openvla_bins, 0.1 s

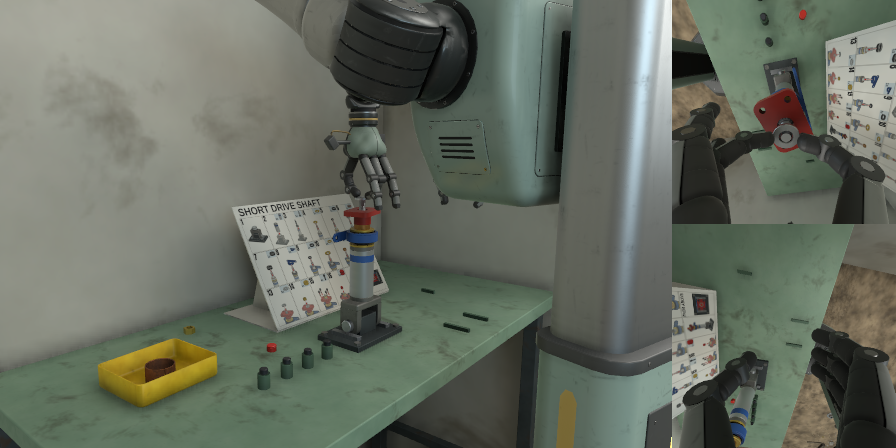R 302 -59 1271, -1 99 16, 90 7 -42, 63, tips 0 -41 144, 23 40 146, 0 40 146, -23 39 147. L 56 -53 1099, 1 98 17, -57 -14 81, 23, tips 0 23 129, 23 -78 145, 0 -18 131, -23 -77 145. Base. Camera 423, 0 -99 -16

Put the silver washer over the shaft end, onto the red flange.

128 128 128 128 128 128 129 128 128 128 128 128 128 128 128 128 128 128 128 128 128 127 128 128 128 17 128 128 128 128 128 128 128 128 128 128 128 128 128 128 128
